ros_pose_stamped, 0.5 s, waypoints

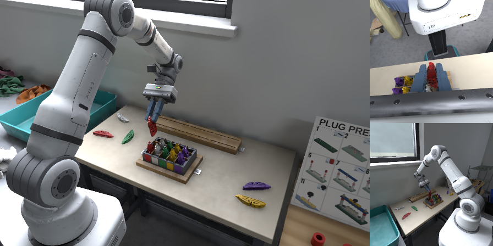R 452 -74 180, -82 4 -58, 14 98 -13, 17. Base. Camera -243 -420 688, 78 25 -57, 31 -95 0
pose: {position: {x: 0.4522, y: -0.0737, z: 0.1805}, orientation: {x: -0.096, y: -0.882, z: 0.026, w: 0.460}}
gripper: {position: 0.0168}
base: {forward: 0.0000, left: 0.0000, turn_left: 0.000}

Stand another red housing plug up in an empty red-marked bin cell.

pose: {position: {x: 0.4562, y: -0.0740, z: 0.1383}, orientation: {x: -0.095, y: -0.859, z: 0.033, w: 0.502}}
gripper: {position: 0.0111}
base: {forward: 0.0001, left: 0.0000, turn_left: 0.000}
